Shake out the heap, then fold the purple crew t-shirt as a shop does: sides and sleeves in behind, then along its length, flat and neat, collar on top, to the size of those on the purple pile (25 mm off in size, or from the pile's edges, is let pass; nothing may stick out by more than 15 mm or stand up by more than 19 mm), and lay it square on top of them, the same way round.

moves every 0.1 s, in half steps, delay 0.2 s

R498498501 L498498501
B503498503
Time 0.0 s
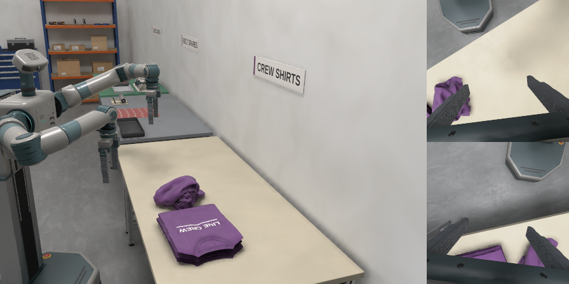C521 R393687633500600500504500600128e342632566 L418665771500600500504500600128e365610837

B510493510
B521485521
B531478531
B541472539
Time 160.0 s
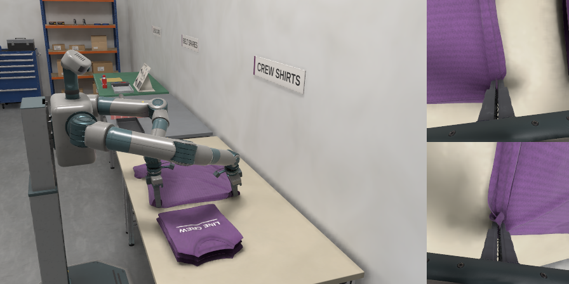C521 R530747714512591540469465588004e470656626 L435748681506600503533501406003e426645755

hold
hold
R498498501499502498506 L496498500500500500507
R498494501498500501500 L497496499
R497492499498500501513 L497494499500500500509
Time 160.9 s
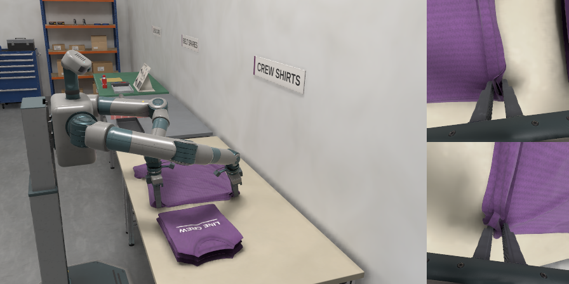C521 R530746714512591539469466589019e470655626 L435747681506600503533501406019e426644755

R506492478 L506494478
R505494476 L506496478
R505496476 L506496478
R505496476 L506496478e499520487
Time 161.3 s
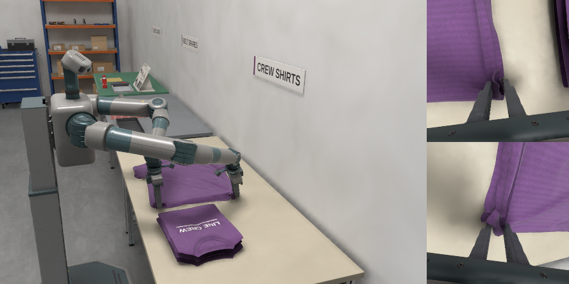C521 R531745712512591540469466589026e470654624 L436746678507600503533500406025e426644753

R504494479 L504494479e499530489
R504492479 L505494481e498534497
R505486484 L505488484
R501484486 L502486487500500500500
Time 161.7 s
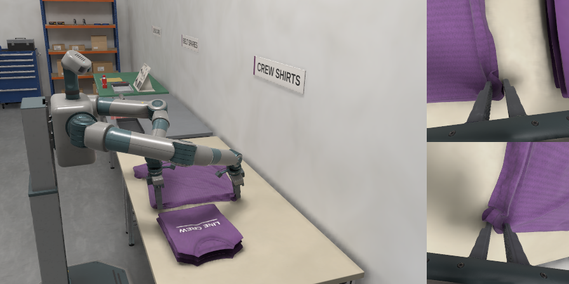C521 R533745708512591539469466589026e470655622 L437746674507600503533500406025e426646750

R500478491 L501478490
R499476494 L501476493
R500474496 L500474496
R500474496 L500474496
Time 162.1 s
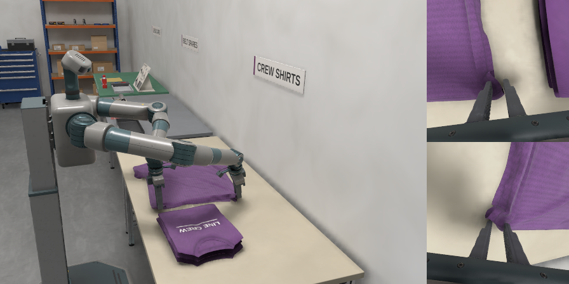C521 R533743705512591539469466589026e469654620 L438744672506600503533500406025e426648749

R500474496 L499474494
R500474496 L499474494
R499474494 L500476496
R497476495 L499476498
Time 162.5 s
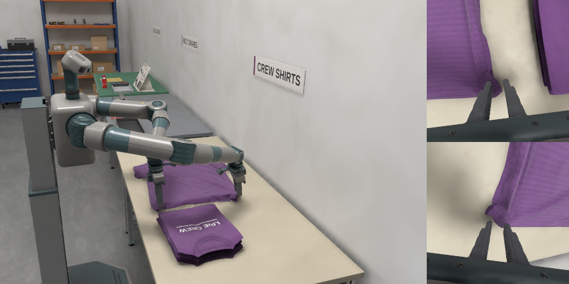C521 R534739704512591540469466589026e469652619 L438740671506600503533500406025e426645749

R498480497 L499480498
R497484499 L498484497
R497488499
L497494499
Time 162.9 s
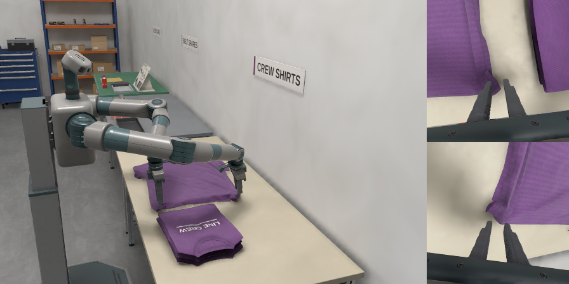C521 R534735703512591539469466589026e469650617 L439736670507600503533500406025e426643749

hold
hold
hold
hold
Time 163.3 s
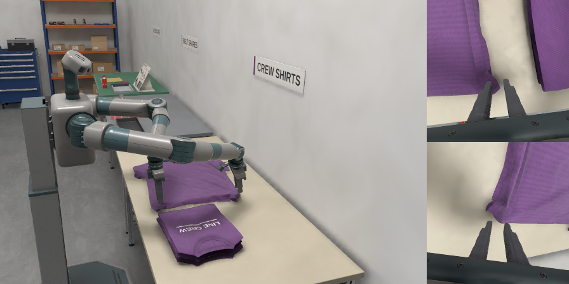C521 R534734703512591539469466589026e469649617 L439735669506600503533500406025e426643748

hold
R497496502 L497498502
R494494501 L494496501
hold
R494496501
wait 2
R489486501497500499505 L497486515498506501505
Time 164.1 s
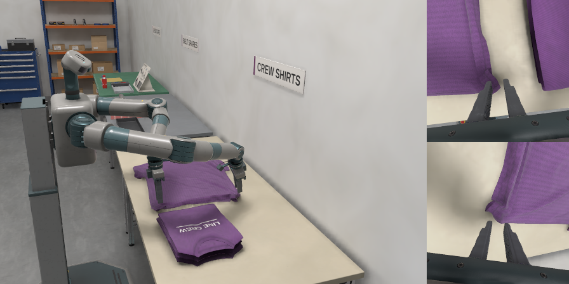C521 R534734703512591539469466589026e469649617 L438735670506600503533500406025e426642748

R481472499495498498514 L495472532499514503515
R470450499493498499500 L494450556499522503500
R460436497488496500512e501448493 L495436574499528503512
R452422497487496501500 L494422588500534504500
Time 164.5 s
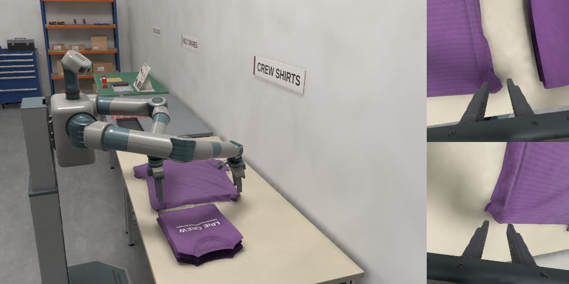C521 R532732703512592538468467589040e469648616 L438733672506600502529500404040e426642751

R449418494485496502511 L494416597500538504511
R447414495485496502500 L495412601501540506500
R444414494484496500512 L493412602499542507511
R445414496484496500500 L492414601499542507500
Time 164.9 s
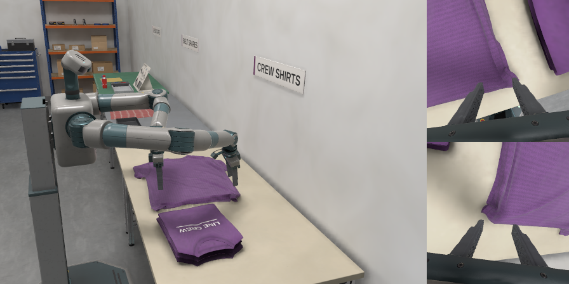C521 R525720702511594532467473590063e469638614 L438721686504600501511500401063e425634765

R445418496486496499504 L491416599499542507505
R448426501489498501500 L492426592500542504500
R450438505490498503503 L489436584501544502500
R453450510 L486450574501546502500
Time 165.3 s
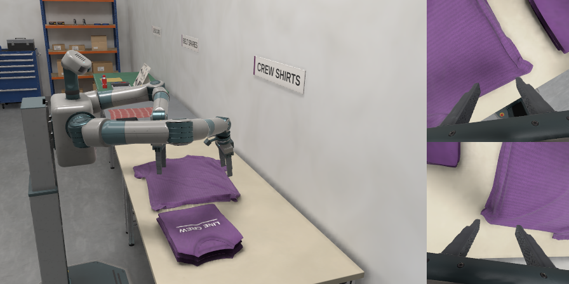C521 R517707702511596524465481592079e468629612 L437707702501600499487500401079e420625782

R455458514495500503500e500470516 L485458568501548502505
R456462515495500503500e499472514 L486462565501548502500
R457462517495500503505e498468517 L485464563500548500503
R455464518495500503500e499474519 L485464563500548500500
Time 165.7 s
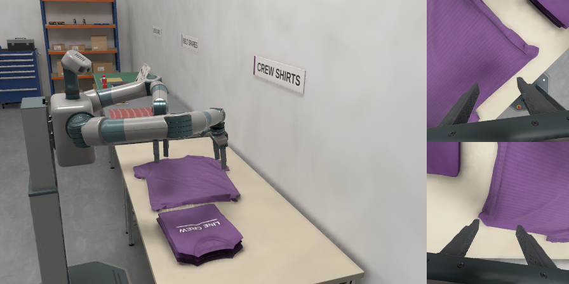C521 R510699703510597521465484592082e467623612 L435699714500600500461500408084e414621795

R456464515495500503503 L483466564500548500500
R456466515 L483466564502548499500
R456464515497500502500 L484466562502548499505
R457464517497500502500 L484464562500548500500
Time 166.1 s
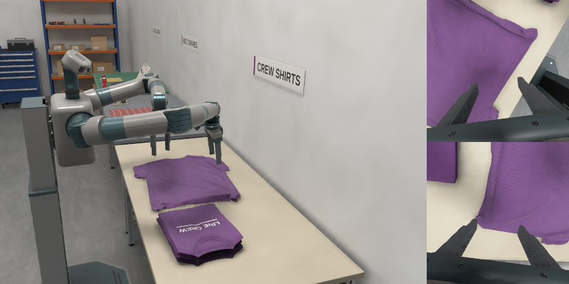C521 R503693706509598518465486593090e466618614 L433693725500600499438499422087e409619805

R457464517495500503505 L484464562501548502503
R457464517 L483464564501548502500e459492550
R457464517495500503503 L485466563500548500500e458490548
R456466515 L485466563500548500500e457494549
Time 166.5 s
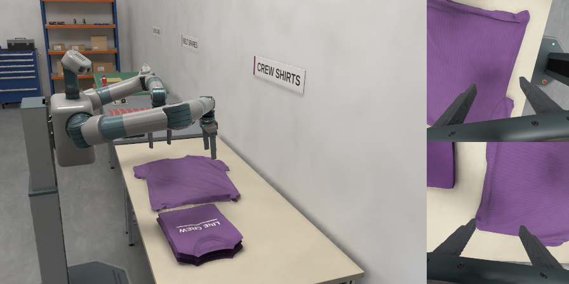C521 R496688708508598516465488593095e466614616 L431688735500600500419500441095e403618813

R456464515497500502500 L484466562500548500505
R456464515497500502500 L484464562502548499500
R456464515495500503505 L484464562502548499503
R458464514 L484464562500548500500
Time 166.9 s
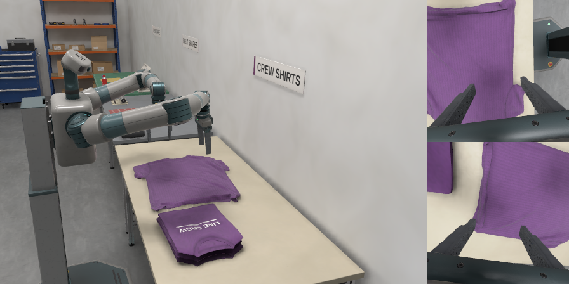C521 R490682711507599514465489593098e465610619 L429682745500600499406500466100e395617822

R456464515495500503503 L484466562501548502500
R456464515 L485466563501548502500
R456466515497500502500 L484466562500548500505
R458466514497502502500 L484464562500548500500
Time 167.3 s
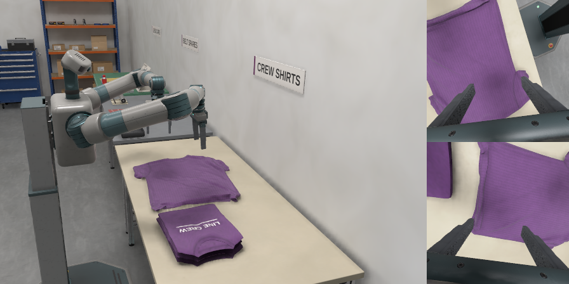C521 R483677713505599511466491593106e464606621 L427677755500600499400500492103e388617829

R458466514495500503505 L484464562502548499503
R456464515495500503500e491470530 L484464562502548499500
R456464515495500503503 L484466562502548499500e457500529
R458464514 L484466562500548500500e455502530
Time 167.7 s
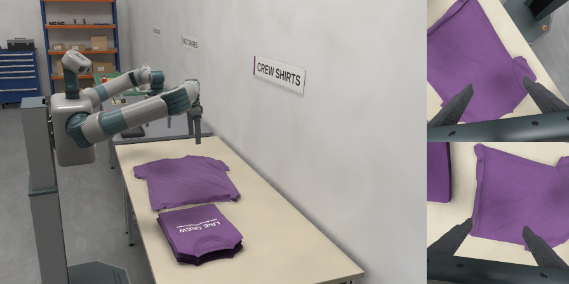C521 R476671716504600509466493594111e463602625 L425671765500600499402500520111e381617835

R456466515497500502500 L484464562501548502505e459498525
R458464514497500502500 L486464561501548502500e455490525
R458464514495500503505 L486464561502546499503e451482523
R458466514 L486466561502548499500e450480521
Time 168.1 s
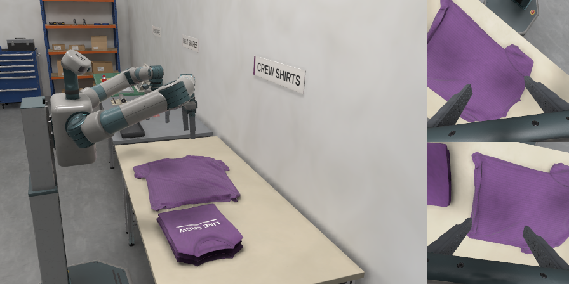C521 R470666718503600507466495594114e462596628 L423666775500600499411500545116e373617840

R458466514497500502503 L486464561500548500500e449478519
R457466513497500502500 L486466561500548500500e450476517
R457464513495500503503 L485464559500548500505e449472515
R458464512 L485464559502548499500e453480515
